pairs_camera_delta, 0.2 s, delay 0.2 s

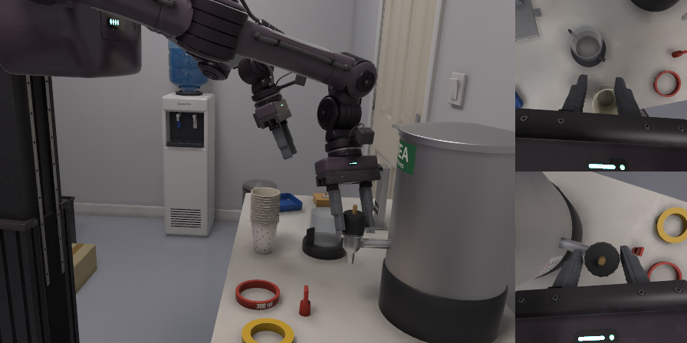R 178 94 809, 11 98 -14, -94 6 -34, 50. L 74 -47 1026, 37 92 11, -31 24 -92, 36. Base. Camera 475, 3 -96 -26

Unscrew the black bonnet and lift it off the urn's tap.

R: position x=+1 y=+0 z=+1 rotation rx=-0.7 ry=+8.6 rz=+2.3 grip=-40 | L: position x=+0 y=+0 z=+0 rotation rx=+0.1 ry=+0.0 rz=+0.0 | base forward=+0 left=+0 turn_left=+0.0
